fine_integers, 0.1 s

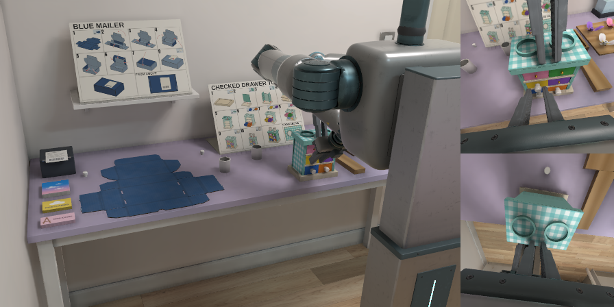R 479 -36 177, -37 0 -93, 0 -100 0, 14. L 443 -4 94, 70 -1 -71, 0 -100 1, 26. Base. Camera -884 783 762, 87 -30 -39, -32 -95 1
47907,-3584,17652,-30811,-49,5925,1419,44324,-426,9411,28970,6,11949,2608,0,0,0

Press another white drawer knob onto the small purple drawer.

47690,-3782,16048,-30806,-46,5991,1414,43388,1958,10145,28724,1239,11653,2608,-8,-4,-1
